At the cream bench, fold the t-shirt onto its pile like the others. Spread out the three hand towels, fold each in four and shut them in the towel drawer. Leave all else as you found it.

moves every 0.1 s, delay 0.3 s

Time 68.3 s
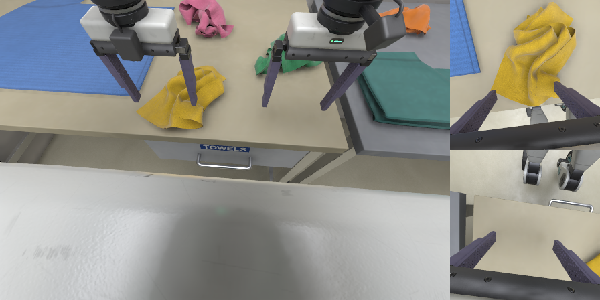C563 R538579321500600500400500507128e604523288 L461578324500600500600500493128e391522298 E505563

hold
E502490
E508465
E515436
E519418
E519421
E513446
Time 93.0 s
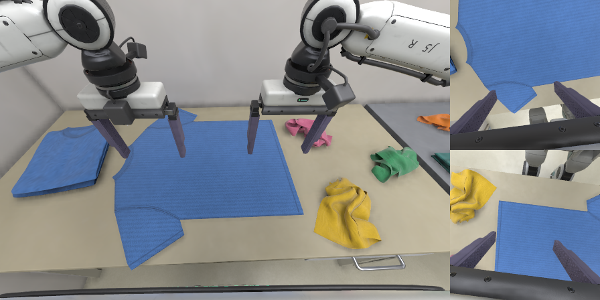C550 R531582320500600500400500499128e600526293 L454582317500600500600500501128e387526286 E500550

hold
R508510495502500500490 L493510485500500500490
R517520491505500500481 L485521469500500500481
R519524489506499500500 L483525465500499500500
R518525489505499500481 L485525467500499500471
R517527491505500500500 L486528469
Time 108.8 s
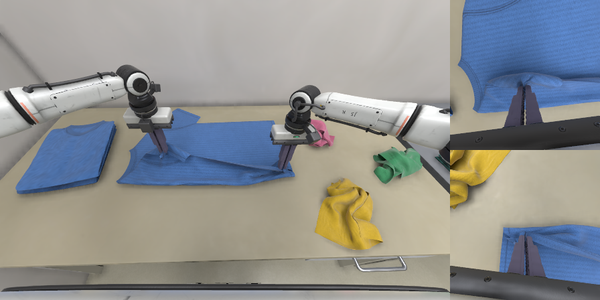C550 R550632341500599485400500498004e596548295 L440623354500600501600500502004e395544293 E500550

R500512507496500499500 L499527516503500500500
R500507504 L500517510
hold
R500500500 L500499500
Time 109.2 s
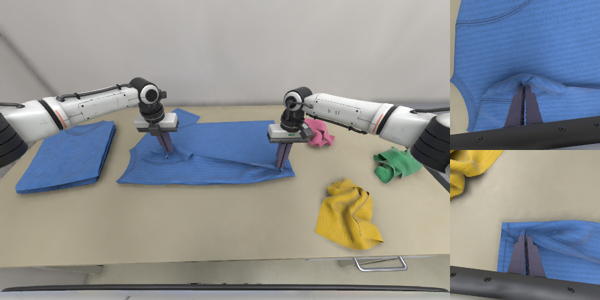C550 R550637345501598479400500498004e589552298 L440635362500600504600500502004e402550296 E500550

hold
hold
hold
hold
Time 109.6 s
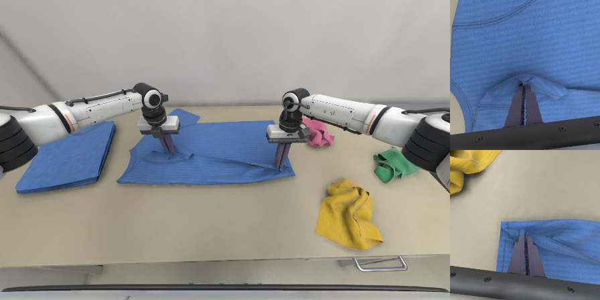C550 R549638346501598480400500498004e588552298 L440636363500600505600500502004e403550296 E500550

R501494497497500500500 L499488492498500500500
R501489494495500500500 L499476483495500500500
R501487491495500500500 L499472479494500500500
R501488490495500500500 L499475477493499500500
R501490489494500500500 L499478476493500500500e490487495
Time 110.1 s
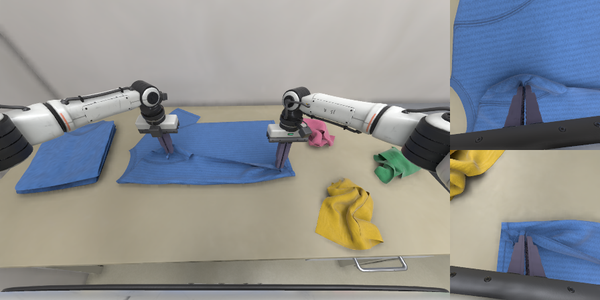C550 R550635344501597476400500498004e588551299 L440630359500600502600500502004e400548296 E500550

R501491488494500500500 L499480476493500500500e491489495
R501492487494500500500 L499484474493500500500e492493496
R501493486493500500500 L499487473493500500500e491494495
R501494484491500500500 L499489471492500500500e491496494
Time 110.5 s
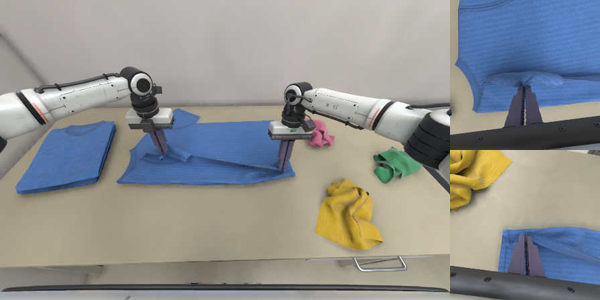C550 R550631339501594467400500498004e588550299 L439620347500600491600500502004e395544293 E500550

R501494482491500499500 L498490470492500500500e491496494
R501496480491500499500 L498491468492500500500
R502496480491500500500 L499492467492500500500
R502497480491500500500 L500494468492500500500
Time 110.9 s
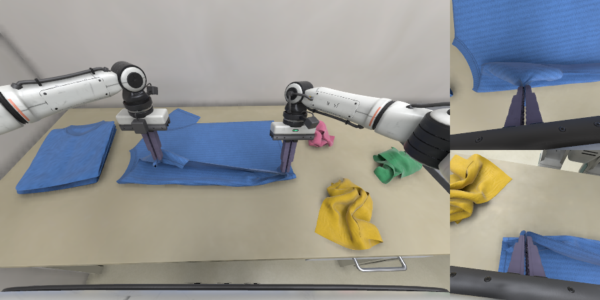C550 R551628331501590456400500498004e588550299 L438615334500598481600501502004e391541291 E500550

R501499480491500500500 L500497468491500500500
R501502480491500500500 L500503467491500500500
R502505480491500500500 L500509466492500500500
R502509479492500500500 L500516466492500500500
